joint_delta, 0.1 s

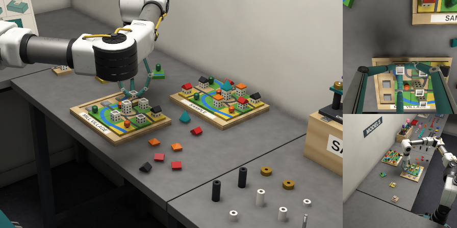R joints 98 61 -89 103 -87 94 -17, 500 -265 54, -2 0 -100, -51 -86 1, 22, tips 0 -17 199, 16 9 199, -14 8 199. Torso joints 278. Base. Camera -401 -1537 833, 56 67 -48, 77 -63 1

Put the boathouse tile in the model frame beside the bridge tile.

R496503499501500498499485t500505499i495495498m502499499 B500500500
